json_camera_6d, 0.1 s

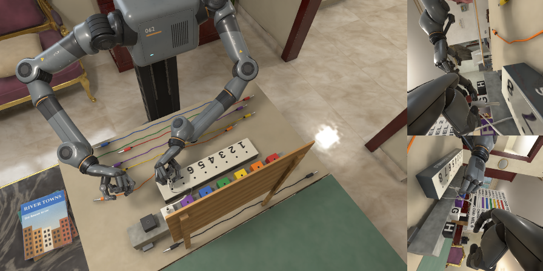R -272 207 874, 31 95 -6, 95 -32 -8, 13, tips 17 26 107, 26 67 109, 6 44 75, -13 40 67. L -120 179 976, 30 95 -10, 85 -22 48, 1, tips 16 -32 107, 25 -55 109, 6 -45 63, -14 -43 56. Base. Camera 1896, 3 -52 -86
{"right": {"position": [-0.272, 0.207, 0.874], "rotation": [0.100, 0.034, 0.994, 0.945, -0.315, -0.085], "gripper": 0.013, "thumb": [0.017, 0.026, 0.107], "index": [0.026, 0.067, 0.109], "middle": [0.006, 0.044, 0.075], "ring": [-0.013, 0.040, 0.067]}, "left": {"position": [-0.120, 0.179, 0.976], "rotation": [-0.433, 0.231, 0.872, 0.849, -0.221, 0.480], "gripper": 0.001, "thumb": [0.016, -0.032, 0.107], "index": [0.025, -0.055, 0.109], "middle": [0.006, -0.045, 0.063], "ring": [-0.014, -0.043, 0.056]}, "base": [0.000, 0.000, 0.000]}

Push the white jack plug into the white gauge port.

{"right": {"position": [-0.272, 0.207, 0.874], "rotation": [0.100, 0.034, 0.994, 0.945, -0.315, -0.085], "gripper": 0.013, "thumb": [0.017, 0.026, 0.107], "index": [0.025, 0.067, 0.109], "middle": [0.006, 0.044, 0.075], "ring": [-0.013, 0.040, 0.067]}, "left": {"position": [-0.120, 0.184, 0.985], "rotation": [-0.456, 0.256, 0.853, 0.840, -0.192, 0.507], "gripper": 0.000, "thumb": [0.019, -0.044, 0.102], "index": [0.024, -0.045, 0.103], "middle": [0.006, -0.045, 0.063], "ring": [-0.014, -0.043, 0.056]}, "base": [0.000, 0.000, -0.001]}
